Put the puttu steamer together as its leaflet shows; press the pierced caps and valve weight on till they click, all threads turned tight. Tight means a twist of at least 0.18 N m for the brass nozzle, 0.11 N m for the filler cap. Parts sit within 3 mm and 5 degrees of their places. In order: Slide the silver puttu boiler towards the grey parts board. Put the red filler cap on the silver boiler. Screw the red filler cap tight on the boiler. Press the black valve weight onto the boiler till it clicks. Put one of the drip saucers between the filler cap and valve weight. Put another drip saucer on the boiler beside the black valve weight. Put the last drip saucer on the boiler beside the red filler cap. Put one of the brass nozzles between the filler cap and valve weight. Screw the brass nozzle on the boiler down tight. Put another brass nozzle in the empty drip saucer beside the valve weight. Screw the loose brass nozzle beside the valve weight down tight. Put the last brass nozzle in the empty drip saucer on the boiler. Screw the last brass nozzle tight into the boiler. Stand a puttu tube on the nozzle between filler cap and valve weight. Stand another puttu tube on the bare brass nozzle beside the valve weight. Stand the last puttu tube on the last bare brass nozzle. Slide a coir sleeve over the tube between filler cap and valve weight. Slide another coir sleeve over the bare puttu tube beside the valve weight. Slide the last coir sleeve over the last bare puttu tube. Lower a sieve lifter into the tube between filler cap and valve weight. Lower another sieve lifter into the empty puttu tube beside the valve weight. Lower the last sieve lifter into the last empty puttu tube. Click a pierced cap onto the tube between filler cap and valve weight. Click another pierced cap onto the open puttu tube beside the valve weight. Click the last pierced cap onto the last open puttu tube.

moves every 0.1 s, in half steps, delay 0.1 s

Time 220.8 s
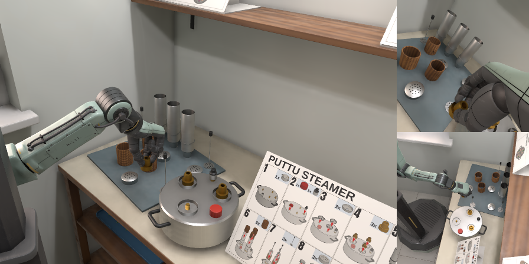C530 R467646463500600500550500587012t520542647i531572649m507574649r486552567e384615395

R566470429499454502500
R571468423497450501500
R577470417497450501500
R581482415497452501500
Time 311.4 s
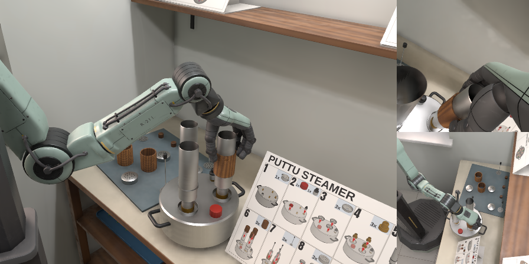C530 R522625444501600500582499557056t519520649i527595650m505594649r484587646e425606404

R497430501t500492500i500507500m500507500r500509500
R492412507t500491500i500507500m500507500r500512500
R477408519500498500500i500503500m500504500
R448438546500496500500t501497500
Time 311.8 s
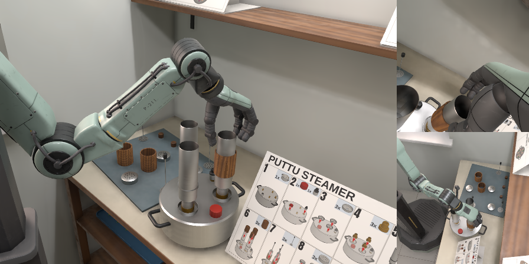C530 R521610445502600500582499557068t519514648i527601650m505600650r484596646e431603406

R419474569500494500500
R404494579500494500500
R403500581503494499500
R406500580503492499500
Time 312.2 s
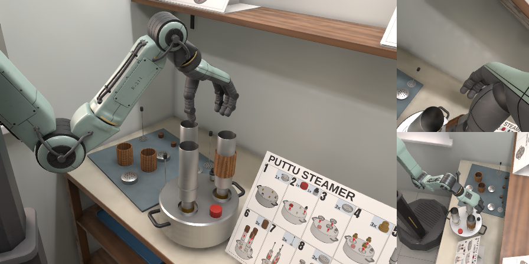C530 R509601456503600500580498560071t520511648i527602650m505601650r484601646e426604412

R407500578503492499500
R407502578503492499500
R406502580503492499500
R406504580503492499500
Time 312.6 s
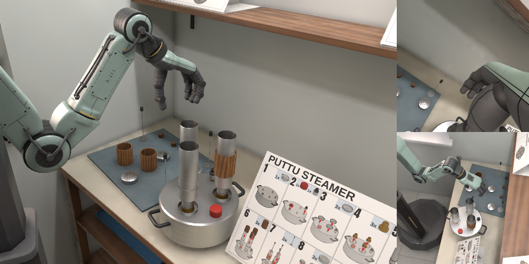C530 R485601476505600502577495564071t520511648i527601650m505601650r484601646e414608417

R407510578503492499500
R408520576504490498500
R411530576505490499500
R415544571505492499500
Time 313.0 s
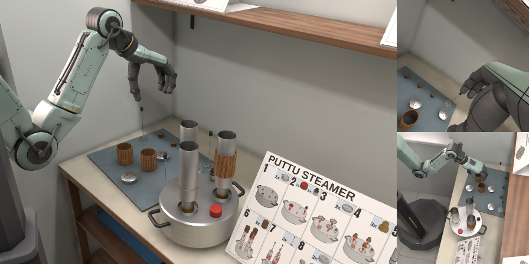C530 R464604493507600504572492569071t520511648i527601650m505601650r484601646e404610420

R420560567503492499500
R428576558503492499500
R439590550505492499500
R451602541505492499500
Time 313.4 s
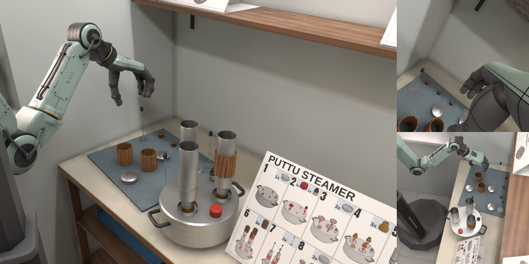C530 R447617509508600506568490573071t520511648i527601650m505601650r484601646e394612417

R462612531504492500500
R475618520504494500500
R484618512504494498500
R490604506
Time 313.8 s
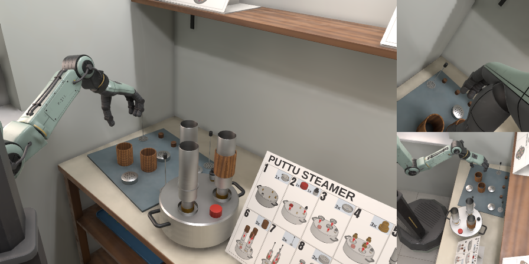C530 R438637516508599508564488576071t520511648i527601650m505601650r484601646e389614409

R497584501504498500500
R501550498
R504516498
hold
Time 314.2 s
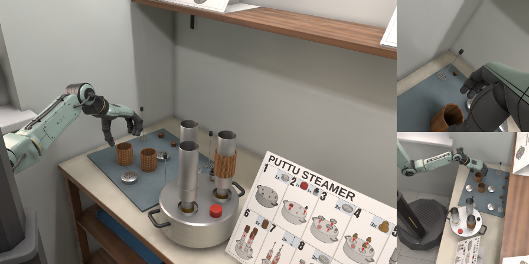C530 R436659517509599511562486577071t520511648i527601650m505601650r484601646e387615404

R503500499500500500500
R501506498
R503532499
R505558499
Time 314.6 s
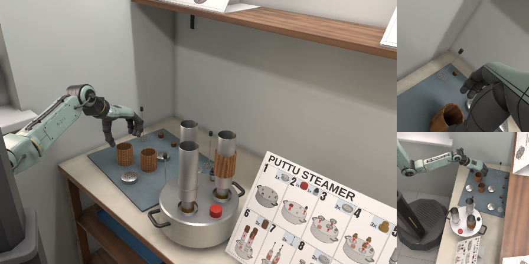C530 R436659517508599511562486577071t520511648i527601650m505601650r484601646e387615404

R503558499
R500542500
R498520499
hold
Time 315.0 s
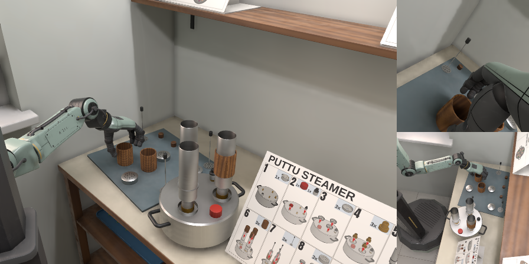C530 R437670517508599511562486577071t520511648i527601650m505601650r484601646e387615404

hold
R500500500
Rt500503500m500498500r500498500
R500500500500498500500t500507500i500496499m500495500r500495500
R500500500t500510500i500492499m500492500r500492500
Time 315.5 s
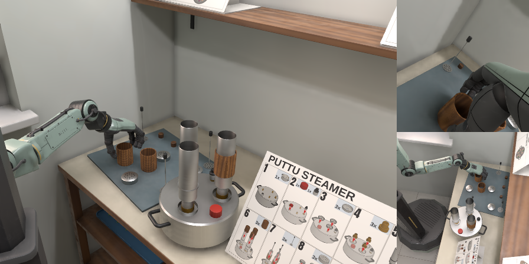C530 R437671517509599511562486577071t520511648i527601650m505601650r484601646e387615404

Rt500510500i500490500m500490500r500494500
R500500500500502500500t500504500i500495500m500495500r500495500
Rt500498500i500501500m501500500r500495500
R500500500500498500500t500508499i500497500m501499500
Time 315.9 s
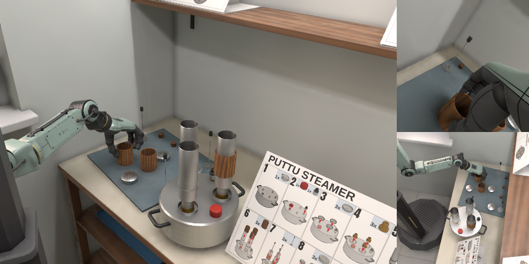C530 R437671517509599511562486577054t520519649i527593650m505592650r484593646e387615404

Rt501518497i500491499m500496499
R500496500500502500500t501526495i500486498m500493498
R500484500t502523496
R501466498t502524495i499484497m500490498r500498500
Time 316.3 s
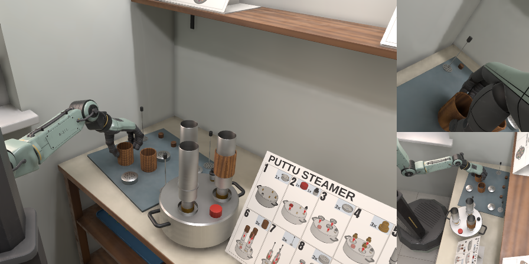C530 R437671517509599511562486577052t520522648i527593650m505593650r484589646e387615404

R507444492
R516424484500502500500i499484498
R531410469
R545404457500504500500
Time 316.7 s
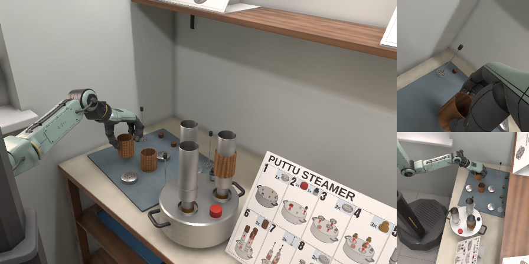C530 R439659515509599511563486577051t520522648i527593650m504592650r484587646e387615403

R556406447
R561410442497504501500
R564412440497504501500
R565414438498504499500
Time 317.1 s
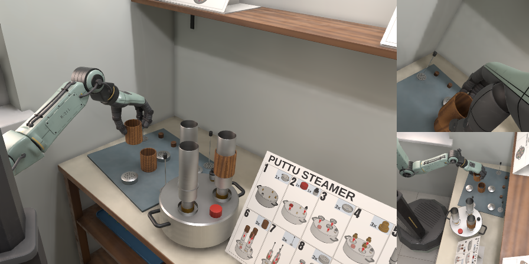C530 R450638504509599511564486575051t520522648i527593650m504592650r484587646e388615402

R566416436498504499500
R565416438498504499500
R565416438497504501500
R566414436497506501500
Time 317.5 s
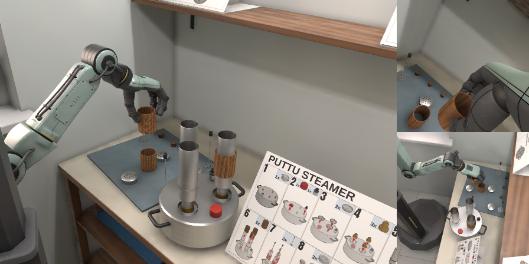C530 R464620490510599511566485573051t520522648i527593650m504592650r484587646e393614405

R566414436
R566414436498504499500
R566414436500504500500
R567418435500504500500
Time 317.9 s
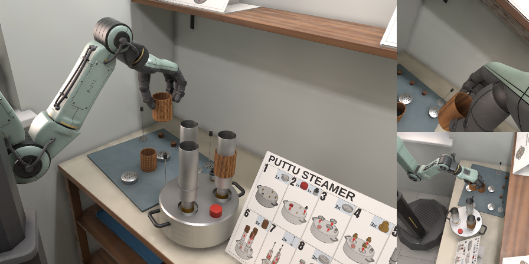C530 R476603478510599510568486572051t520522648i527593650m504592650r484587646e407611411

R571428432497504501500
R571446432497504501500
R551496451
R527540474
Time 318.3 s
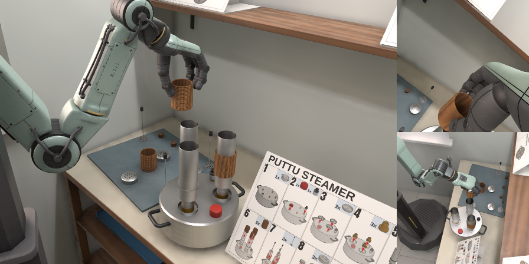C530 R493586462510599510570486570051t520522648i527593650m504592650r484587646e426604412

R508538491
hold
R499502502
hold
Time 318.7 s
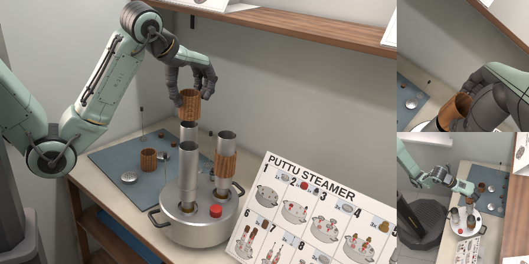C530 R497591458510599510571486570051t520522648i527593650m504592650r484587646e423606409

R501500498500502500500
hold
R498504499
R499510497
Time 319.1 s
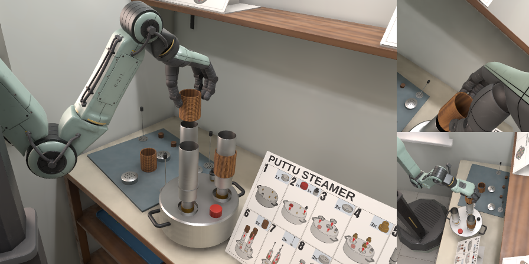C530 R497592458510599510571486569051t520522648i527593650m504592650r484587646e423606409

R500518496
R502522497
R499526497
R498526499
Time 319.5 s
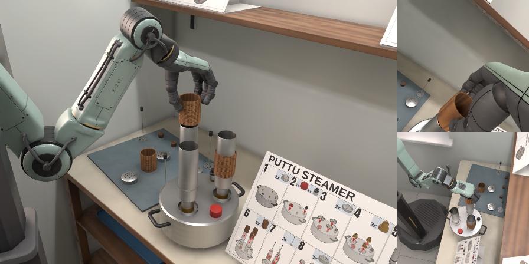C530 R497595458510599509571486569051t520522648i527593650m504592650r484587646e420607408

R498530499
R500540500t500524495m501491498
R500552500
R500558500
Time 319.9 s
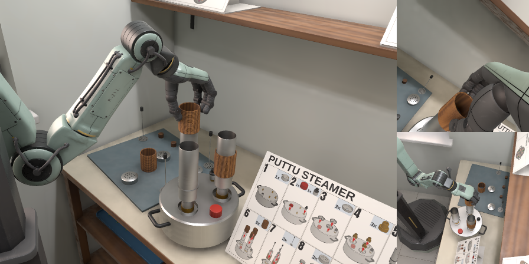C530 R497603458510599510571486569051t520522648i527593650m504592650r484587646e415609406

R500560500
R498562499
R498560499500500500500
R500552500
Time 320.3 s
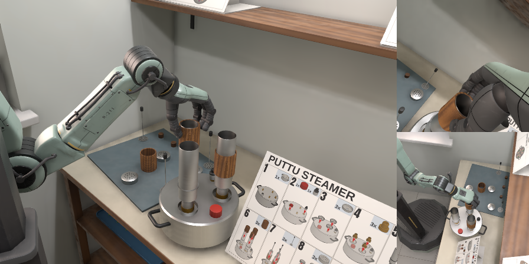C530 R497616458509599509571487569051t519522648i527592650m505592650r484587646e407612403

R500544500
R498534499
R498520499
R500508500
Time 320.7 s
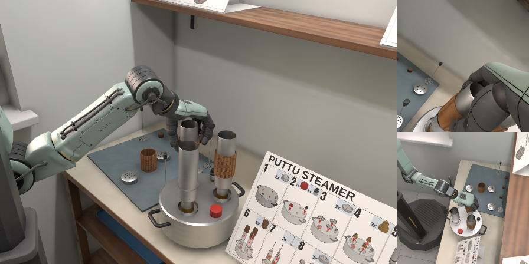C530 R497626458509599509571487569051t519522648i527592650m505592650r484587646e402613401

Rt502524495
hold
hold
R500502500500498500500t501512498i500492499m501495499
Rt499500500i500499500m500499500
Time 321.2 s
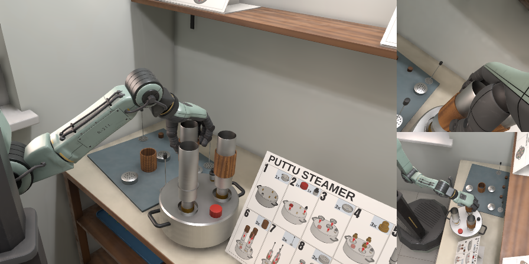C530 R497627458510599510571487569051t519522648i527592650m505592650r484587646e402613401

Rt500499500i500501500m500501500r500501500
R501498498500502500500
R500486500t500500499i500501500m500501500r500502500
R500466500t500499500i500501500m500501500r500502500
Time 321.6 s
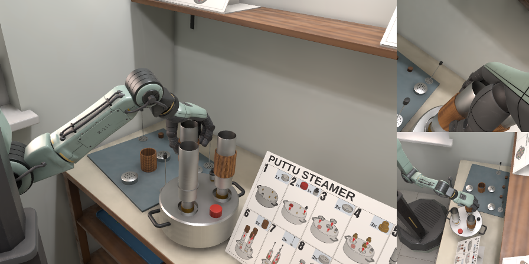C530 R497627457509599509571487569055t519520649i528594650m505594650r484588646e402613401

R500442500t500495500i500505500m500505500r500506500
R498426503t500490501i499509500m500508500r500512500
R486426520500502500500t500493500i500507500
R473442540500506500500i500502500m501503500
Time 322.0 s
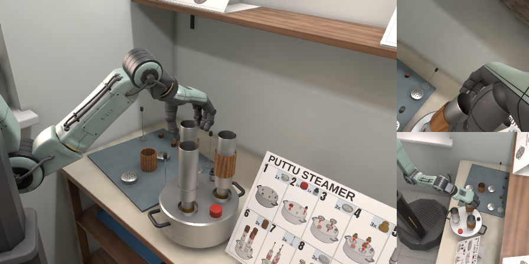C530 R497613458510599510571486569068t519513649i527601650m505600650r484597646e407612403

R454494564499512502500
R440544581499516502500
R436566588500518500500
R437570586501520498500
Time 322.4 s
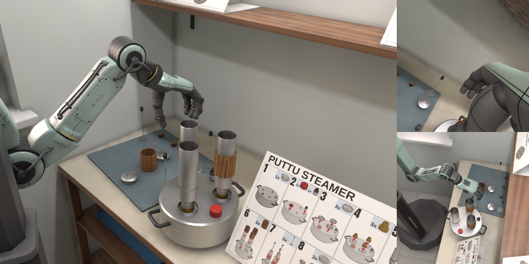C530 R486615473510599508578487561071t519511648i527601650m506601650r484601646e404612407

R439570583501520498500
R439568583501520498500
R437570586502520501500
R438572589502520501500
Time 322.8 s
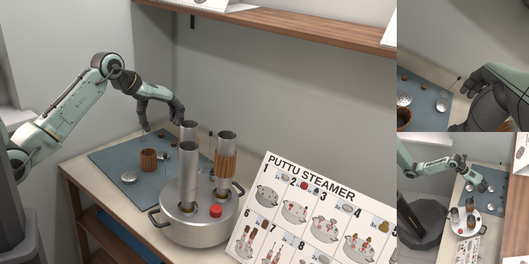C530 R472630492512599506587487548071t519511648i527601650m506601650r484601646e394614408

R442578582501518498500
R450586568501514498500
R469590542502508501500
R489586515502504501500
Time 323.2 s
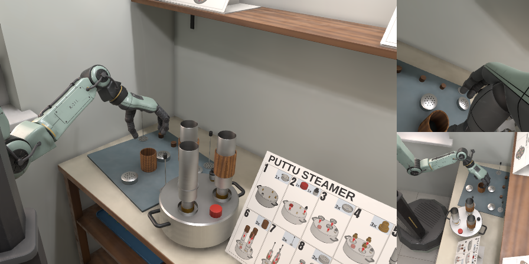C530 R460649508513599504592486536071t519511648i527601650m506601650r484601646e392613413

R498558499
R502522497
hold
R501500498
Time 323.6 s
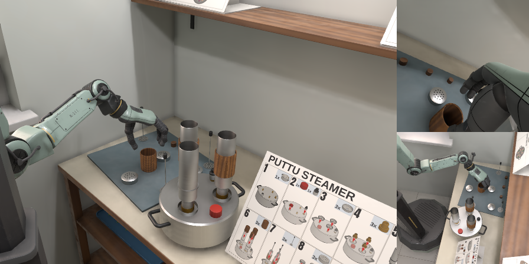C530 R460659509513599505593486535071t519511648i527601650m506601650r484601646e391613413

R500502500
R500526500
R501556498
R501560498
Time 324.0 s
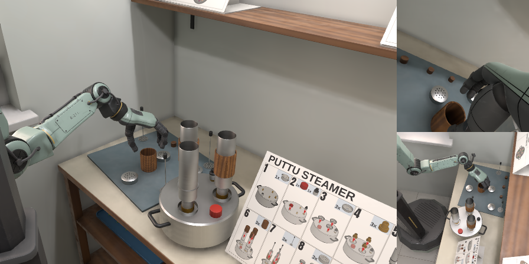C530 R460663509513599504593486535071t519511648i527601650m506601650r484601646e391613413

R500544500
R500524500
hold
R500500500
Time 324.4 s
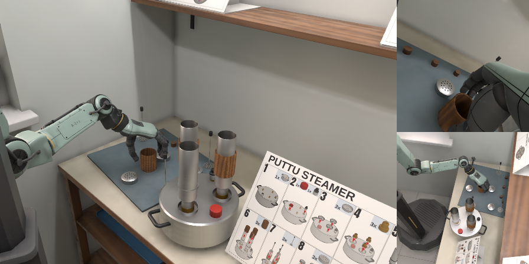C530 R460671509513599504593486535071t519511648i527601650m506601650r484601646e391613413

hold
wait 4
R499498502
hold
R500500500
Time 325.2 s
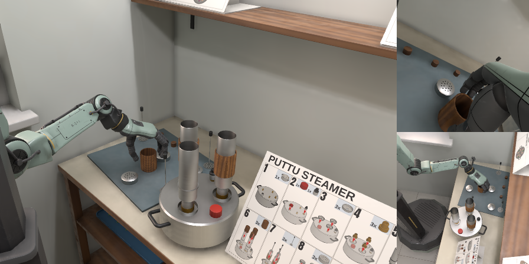C530 R460671509513599505593486535071t519511648i527601650m506601650r484601646e391613413

hold
R498500499500498500500t500505500i500497500m500497500r500497500
Rt500508500i500494500m500494500r500494500
R500500500t500511500i500491500m500491500r500491500
Rt500505500i500494500m500495500r500495500
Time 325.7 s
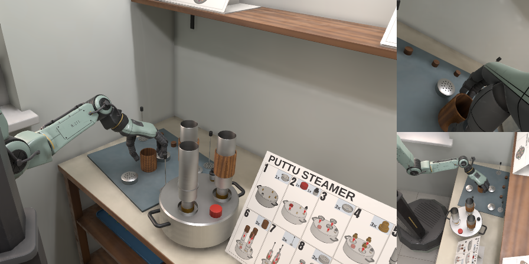C530 R460671509513599505592486536061t519517648i527597650m506597650r484597646e391613413

Rt500503500i500495500m500495500r500495500
Rt500501500i500498500m500499500r500495500
Rt501511499i500494499m500497499
Rt502521496i499489498m500495498
R500494500t502525495i499487497m500493498
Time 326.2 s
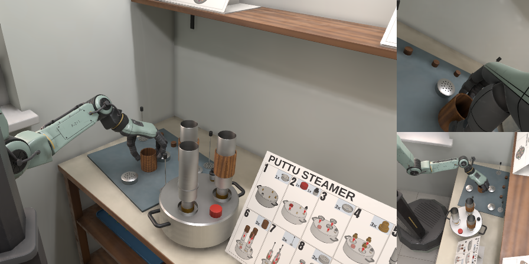C530 R460671509513599505592486536054t519519649i528592650m506593650r484589646e391613413

R500476500i499487498
R501452498t501524495i500484497m500490498r500498500
R501426498
R502402497
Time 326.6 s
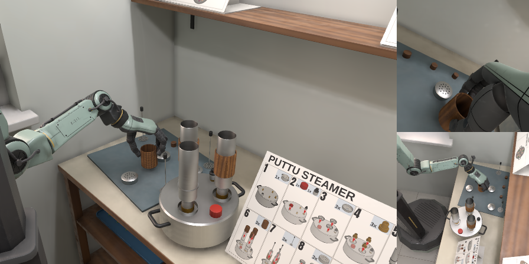C530 R460666509513599505592486536052t520522648i527592650m505593649r484588646e391613412

R503382495501500498500
R505372491
R506368485
R509370480500500500500
